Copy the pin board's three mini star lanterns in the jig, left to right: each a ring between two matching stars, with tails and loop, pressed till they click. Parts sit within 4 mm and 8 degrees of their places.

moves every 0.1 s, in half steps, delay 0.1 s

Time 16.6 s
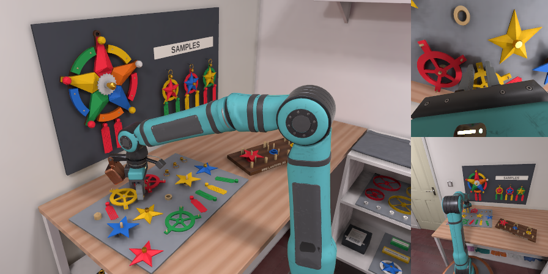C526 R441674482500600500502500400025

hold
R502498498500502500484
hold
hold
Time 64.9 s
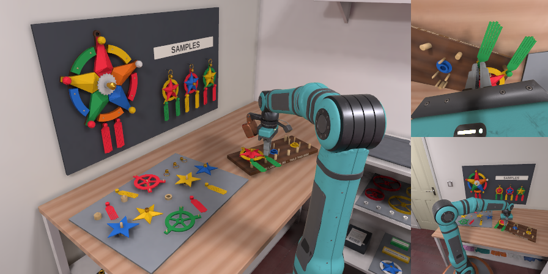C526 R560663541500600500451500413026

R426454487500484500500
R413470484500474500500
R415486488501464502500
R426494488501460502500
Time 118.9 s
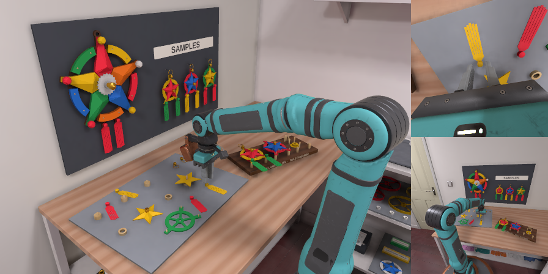C526 R500671503500600500442500418026

hold
R499506498
R499516498500498500500
R499524498
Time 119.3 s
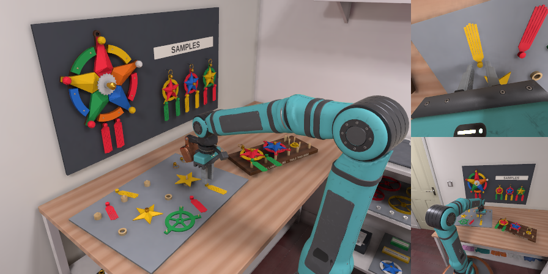C526 R500673503500600500443500418026

R502524499
R502516499
hold
hold
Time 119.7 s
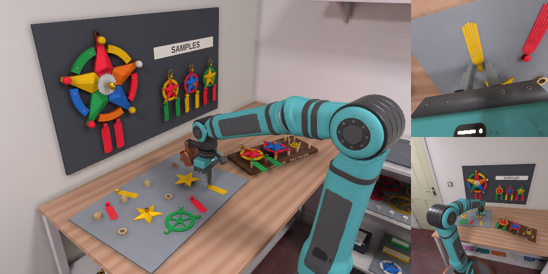C526 R500676503500600500443500418026

R502498499501500502483
hold
hold
hold
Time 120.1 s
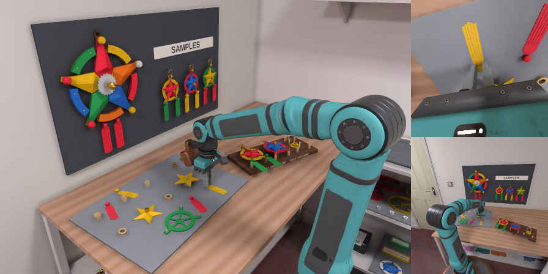C526 R500676503500600500443500418013

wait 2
R501480497
R503458501
R515430507
R531416517500502500500
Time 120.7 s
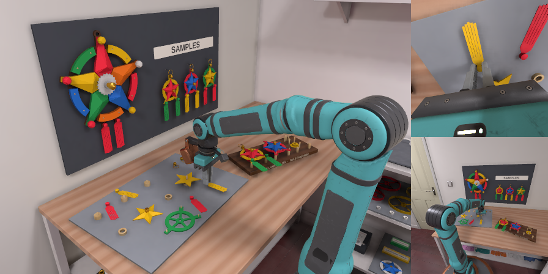C526 R500670503500600500443500418013

R560420531500506500500
R582436545500512500500
R599462557500518497500
R605480561500520497500
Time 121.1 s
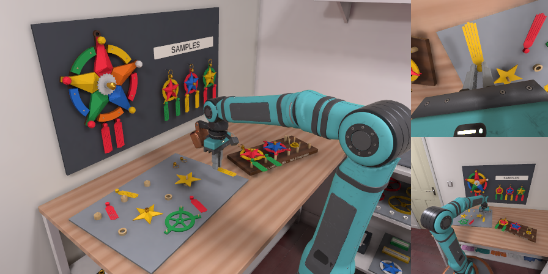C526 R516658512499600500437499423013

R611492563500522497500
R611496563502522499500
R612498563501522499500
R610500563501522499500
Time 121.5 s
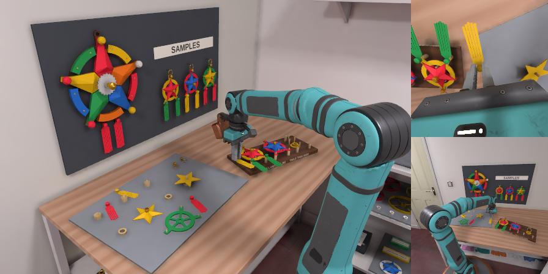C526 R533657523499600500428499431013

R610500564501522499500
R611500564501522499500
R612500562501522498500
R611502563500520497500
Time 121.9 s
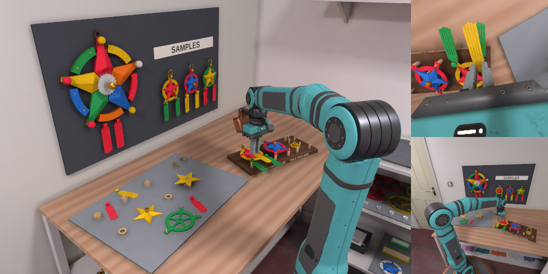C526 R553657534499600500419499442013

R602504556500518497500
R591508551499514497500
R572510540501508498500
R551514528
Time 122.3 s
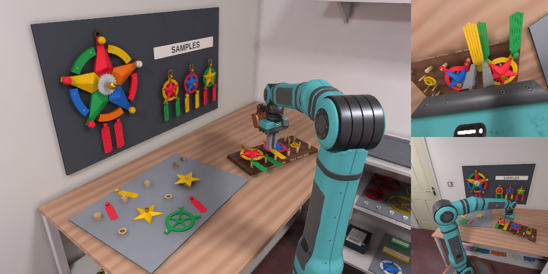C526 R570659544499600500414499450014

R532518516
R518520508
R510514503
hold
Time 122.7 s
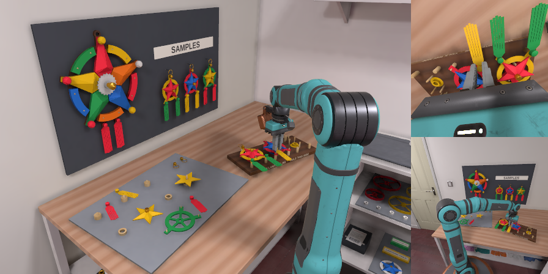C526 R574662547500600500414500450013

R501500498
hold
hold
R502500497494500499500
R502502497488500497500
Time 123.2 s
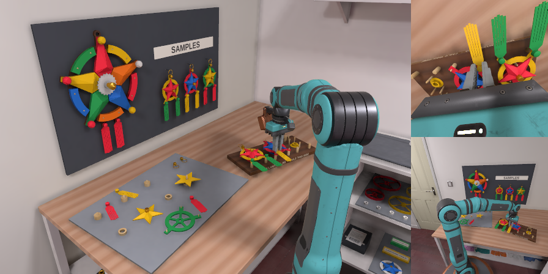C526 R574663547500600499414500450013

R501504498483500497500
R501504498483500497500
R501506498
R500508496
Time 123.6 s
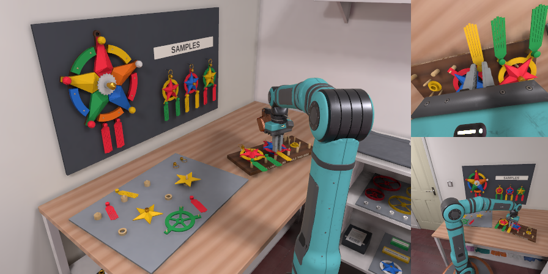C526 R574664547502599489414496450013

R500510496
R501508498
R501506498
R501504498
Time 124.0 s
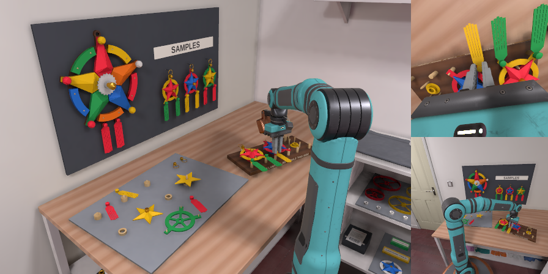C526 R574666547502599489414496450013

hold
hold
R501500498500500500510
R501500498500500500507
hold
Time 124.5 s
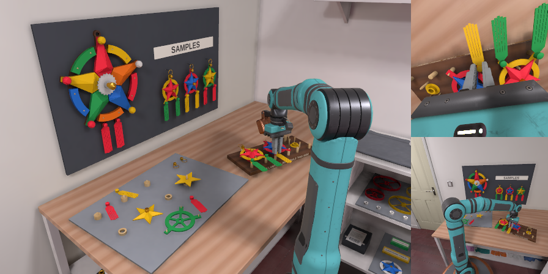C526 R574666547502599489413496450023

hold
R501488498
R501476498
R501472498
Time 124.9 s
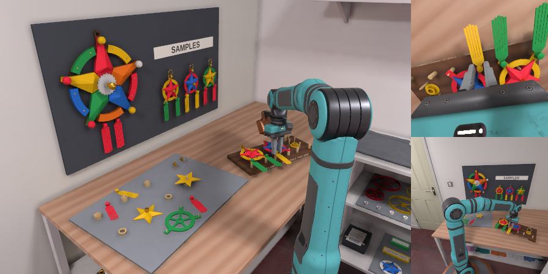C526 R574666547502599489414496450020

R499482497
R498496496
R499500497
R499500497500500500480
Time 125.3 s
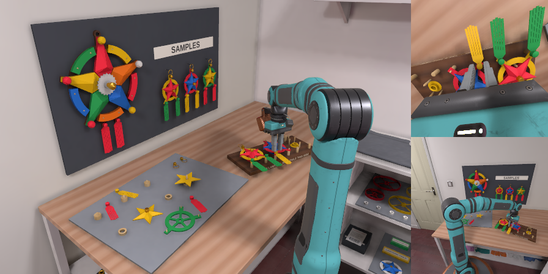C526 R574663547502599489413496450020

hold
hold
hold
R502496497
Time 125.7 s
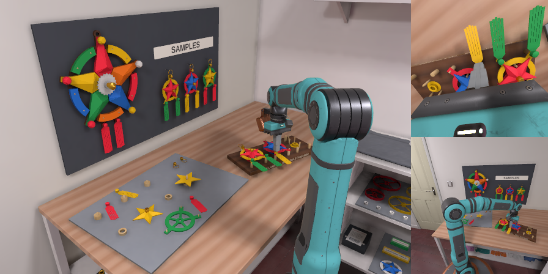C526 R574663547502599489413496450000

hold
hold
R501498498
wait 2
R501510498
R501522498
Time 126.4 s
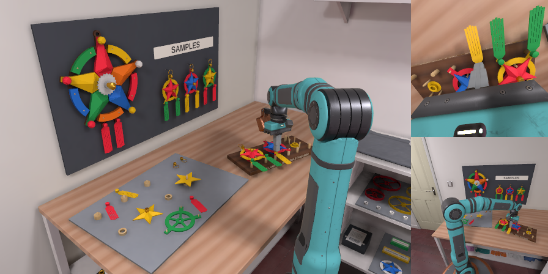C526 R574664547502599489413496450000

R501532498
R502536497
R502538497
hold
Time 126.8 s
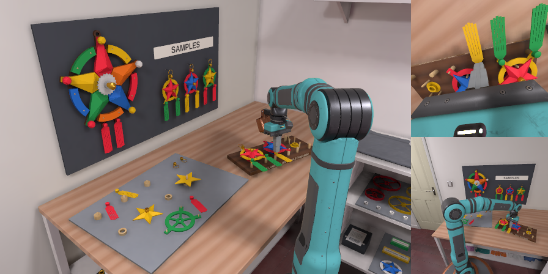C526 R574664547502600490414497450000

hold
R502520497
R499500495496500500526
R479478488
R452458479
R421454468502496501500
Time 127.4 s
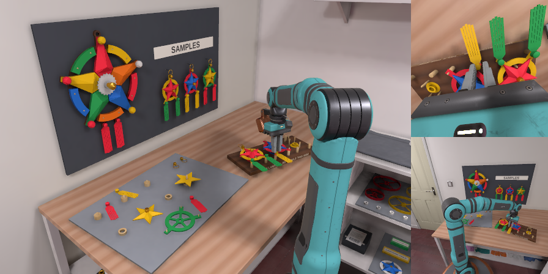C526 R572663546502599488413496450026

R398468461502494501500
R384486457502490501500
R380494458502488501500
R380496458502486504500
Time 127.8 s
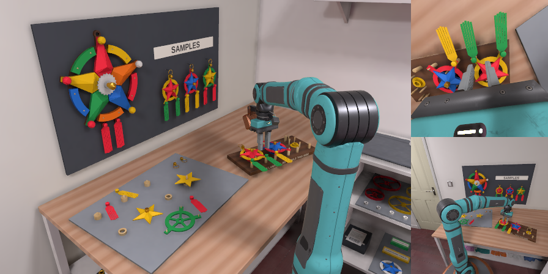C526 R553658540503599489416497446026

R380496457502484504500
R380498456502484504500
R379498456502482504500
R379498457504482505500
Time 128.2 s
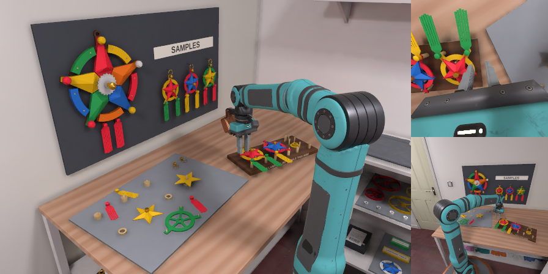C526 R531658532503600491422497438026

R379496458503482505500
R379496459502482504500
R378498458502482504500
R379498458501482504500
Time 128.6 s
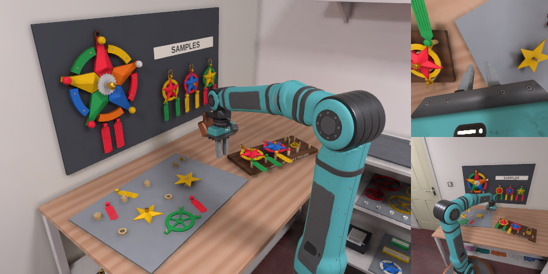C526 R509658525502600493430497429026

R381498457503484503500
R380496458503484503500
R377498458503482503500
R378498458503482503500
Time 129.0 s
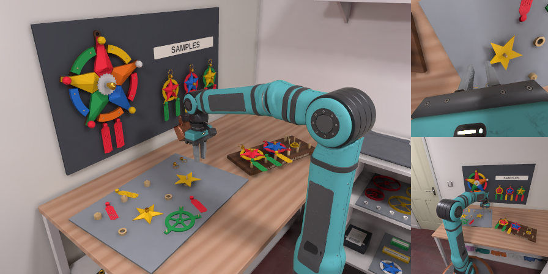C526 R487658518502600495437497422026

R379498457502482503500
R378498458502482503500
R378496457502482503500
R379498459502482503500
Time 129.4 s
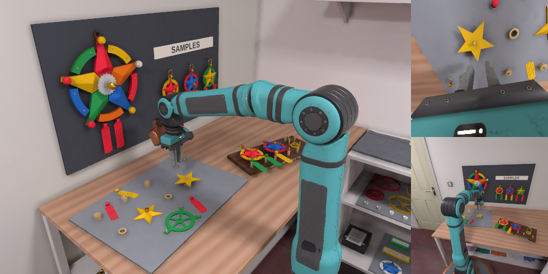C526 R465658510502600497447498415026

R379498458502482503500
R380498458502482503500
R378498458502484504500
R380502459501484502500
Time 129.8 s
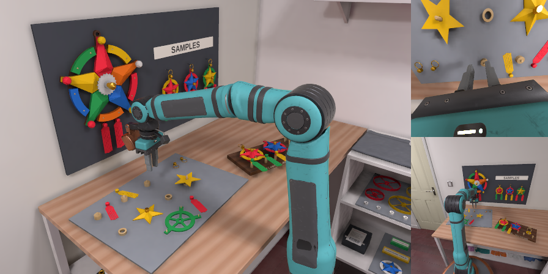C526 R443658503501600499457499410026

R383512461501486502500
R395528464501490502500
R415540470501494502500
R442546477
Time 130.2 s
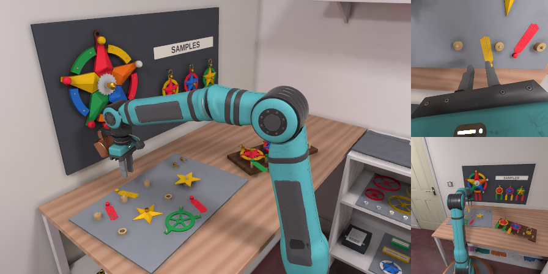C526 R420662495501600500465500406026

R467544487501498502500
R487538494
R496530500
R500520500
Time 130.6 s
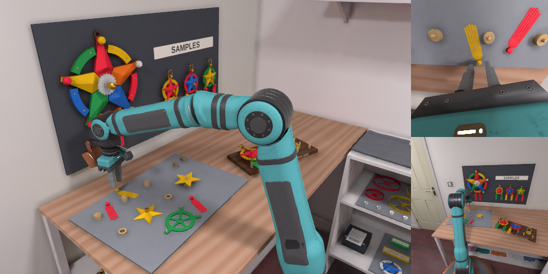C526 R416670494500600500466500406026

hold
hold
hold
hold
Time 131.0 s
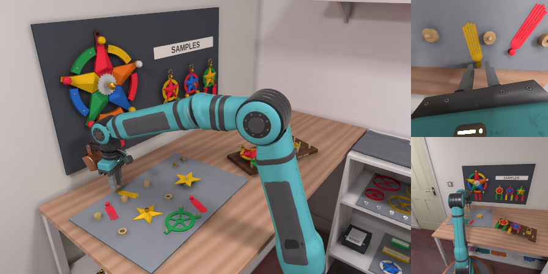C526 R416672494500600500466500406026

hold
R503506501
R503514503
R503522503
R503522501
R502516499
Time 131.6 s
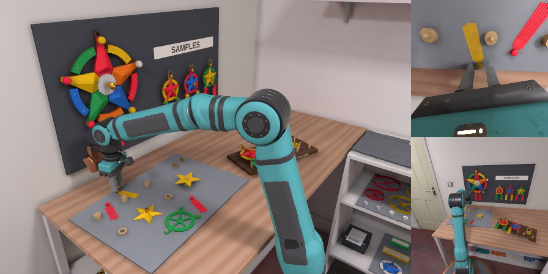C526 R416675494500600500465500406026

R502508499
hold
hold
R502498499500498500483
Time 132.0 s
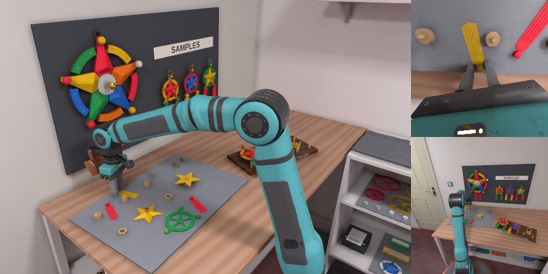C526 R416676494500600500466500406026

hold
R500498500500500500500
hold
hold
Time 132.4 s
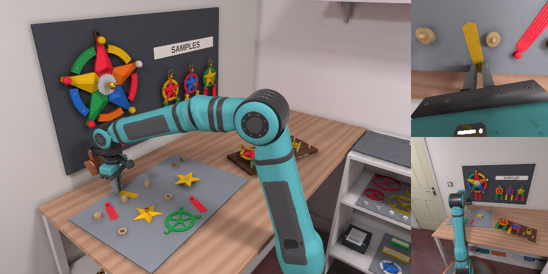C526 R416677494500600500466500406012

hold
R501478497
R506456498
R520426503
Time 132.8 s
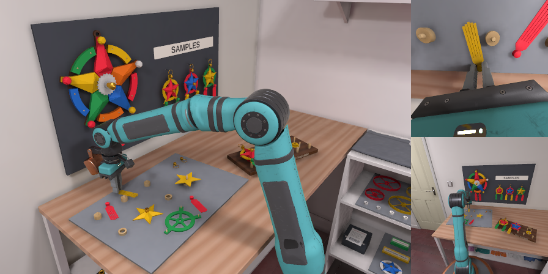C526 R416672494500600500466500406012

R541414513
R570418523500502500500
R595438533500504500500
R613464540500508500500
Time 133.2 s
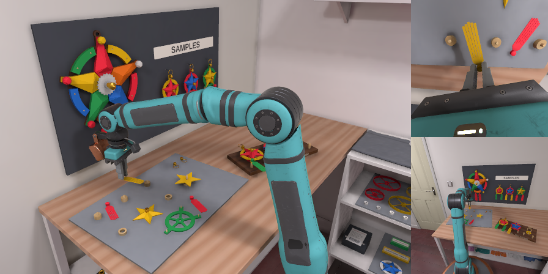C526 R427660498500600500465500406012

R621480542500512500500
R622494543501514497500
R623496542501516497500
R623498541501516497500
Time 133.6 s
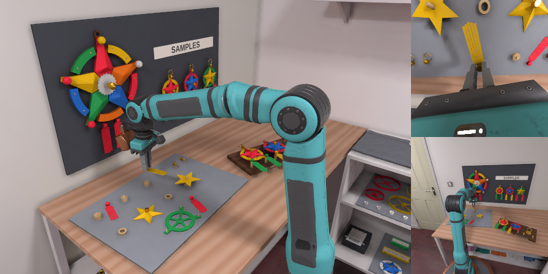C526 R449658506500600500457500410012

R623498541500516500500
R623498543502516499500
R623498543502516499500
R623498542502516499500
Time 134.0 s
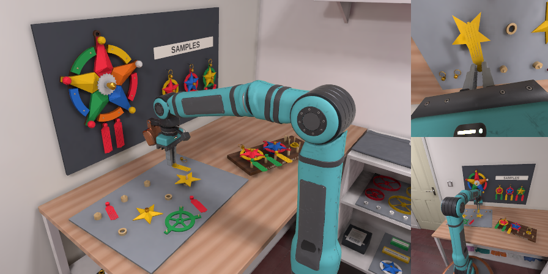C526 R471658514499600500448500415012

R624498542502516499500
R624498541501518497500
R623498542501518497500
R622498542499516498500
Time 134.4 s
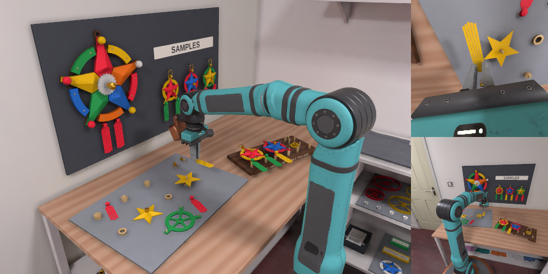C526 R494658522500600500439500421012

R623498542502516499500
R624498541502516499500
R624498541502516499500
R622498543501516499500
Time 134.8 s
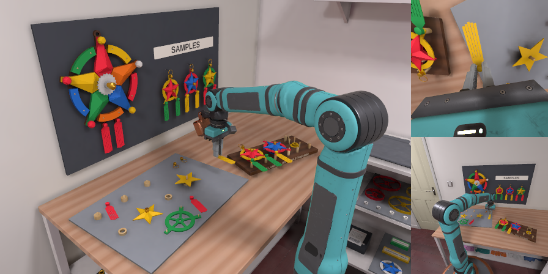C526 R516658530499600500431499427012

R623498543501516499500
R624498543501516499500
R624496544500516497500
R623498543500516497500
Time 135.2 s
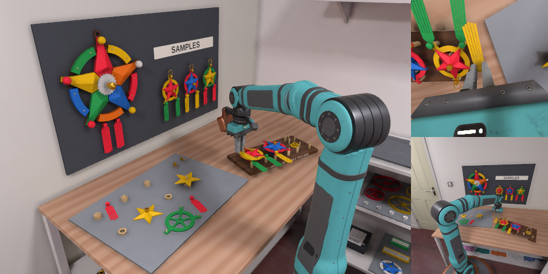C526 R541658539499600500423499436012

R624498543500518497500
R624498541501518498500
R624498542501516498500
R624498543501514498500
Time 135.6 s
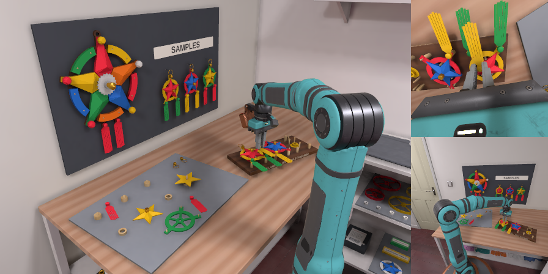C526 R561658545499600500417499444012

R623500543501512498500
R617502540501510498500
R604504537
R580508530
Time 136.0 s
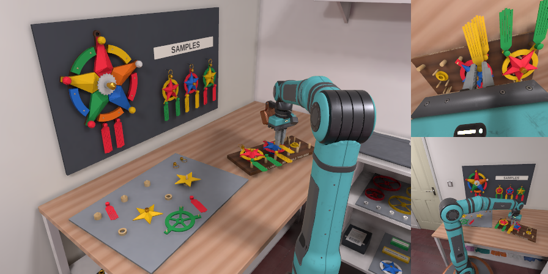C526 R582658553499600500414499449012

R559512521
R537518512
R522520506
R511514502
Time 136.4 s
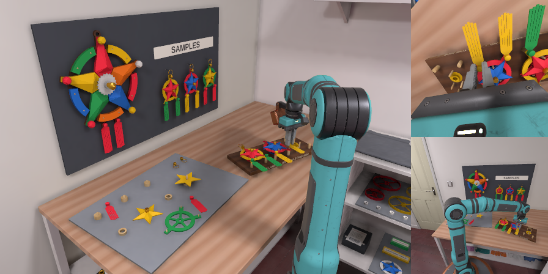C526 R590662556500600500414500449012

R504506500500502500500
hold
hold
hold
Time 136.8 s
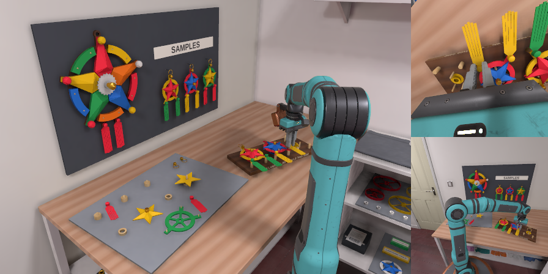C526 R591663556500600500413500450013

R501502498500496500500
R502506501500494500500
R502510501
R502510501
R501510498
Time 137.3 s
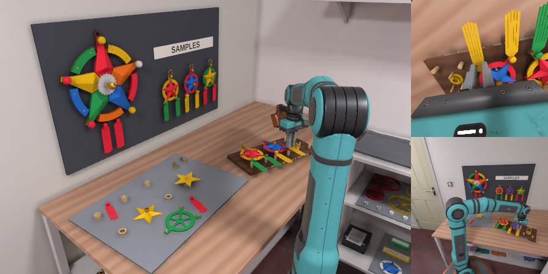C526 R591665557500600500415500448013

R501508498
R502506497
hold
R501500498
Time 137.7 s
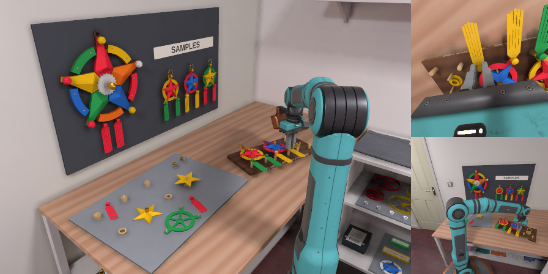C526 R591666557500600500415500448013

hold
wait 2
R502498497500500500510
R502498497500500500507
hold
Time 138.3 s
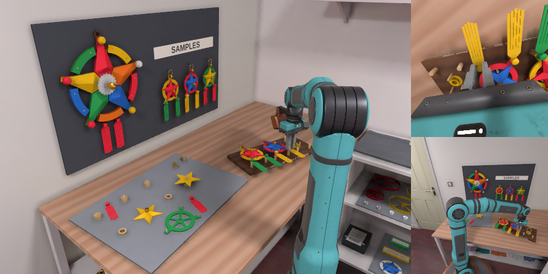C526 R591666557500600500415500448023

hold
R499496497
R499484497
R501472498
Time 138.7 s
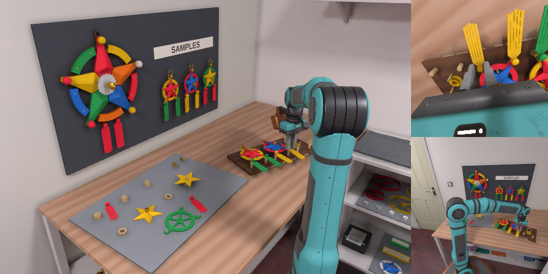C526 R591665557500600500415500448020

R500474500
R499488502
R498498503
R499500502
